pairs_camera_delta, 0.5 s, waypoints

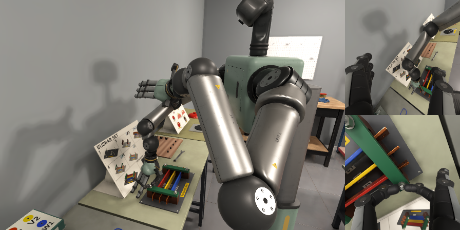R -111 358 994, -5 96 26, -76 14 -64, 8, tips 0 -15 128, 23 84 143, 0 11 129, -23 87 141. L -55 -66 749, -39 9 91, 88 34 34, 126, tips 0 76 145, 23 -74 147, 0 -74 147, -23 -74 147. Base. Camera 1548, 1 -95 -31

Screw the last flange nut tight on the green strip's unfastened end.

R: position x=+4 y=+2 z=+2 rotation rx=+0.2 ry=+46.1 rz=+14.6 grip=-8 thumb thumb_x=+0 thumb_y=+1 thumb_z=-1 index index_x=+0 index_y=+0 index_z=-1 middle middle_x=+0 middle_y=-1 middle_z=+0 ring ring_x=+0 ring_y=+1 ring_z=-1 | L: position x=+0 y=+0 z=+0 | base forward=+0 left=+0 turn_left=+0.0
